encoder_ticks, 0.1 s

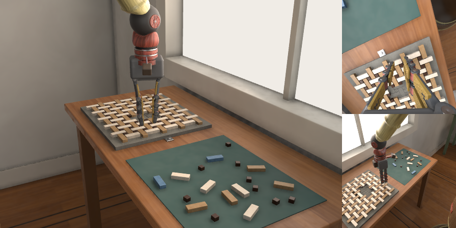R joints 3 33 30 80 1 36 -53, 657 -31 67, 1 1 -100, -76 65 0, 25. Torso joints 249. Camera -22 -734 469, 69 62 -38, 67 -74 0
2084,2426,2394,2956,2058,2456,1444,25,249

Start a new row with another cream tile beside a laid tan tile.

2139,2412,2402,2974,2049,2449,1468,25,249
